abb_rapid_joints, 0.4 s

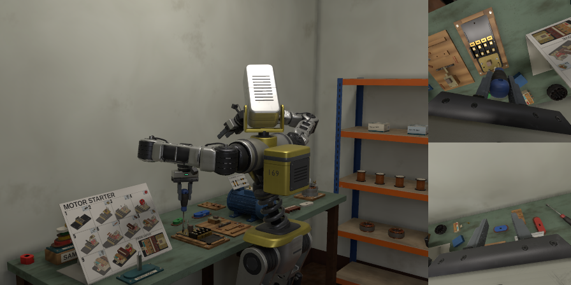R joints 133 73 -109 125 -109 69 56, 484 -291 423, 78 0 -62, 0 -100 0, 50. L joints 95 24 -100 102 -89 82 -134, 415 61 191, 2 3 -100, 51 86 3, 32. Torso joints 469. Base. Camera -971 1449 717, 65 -75 -14, -75 -66 0
T_ROB_R: MoveAbsJ [132.6,72.8,-109.1,124.5,-108.8,69.1,55.9], vmax, fine, tool0;
T_ROB_R: g_MoveTo 50.4;
T_ROB_L: MoveAbsJ [95.0,24.4,-100.4,102.1,-88.5,82.3,-133.6], vmax, fine, tool0;
T_ROB_L: g_MoveTo 32.2;
Set_torso [469.4];
Set_base [0.0,0.0,0.0];

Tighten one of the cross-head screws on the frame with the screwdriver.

T_ROB_R: MoveAbsJ [133.9,72.8,-111.0,124.8,-109.0,68.4,56.2], vmax, fine, tool0;
T_ROB_L: MoveAbsJ [94.2,24.9,-100.0,102.2,-88.2,81.0,-145.4], vmax, fine, tool0;
T_ROB_L: g_MoveTo 22.7;
Set_torso [472.4];
Set_base [-0.1,-0.1,0.0];
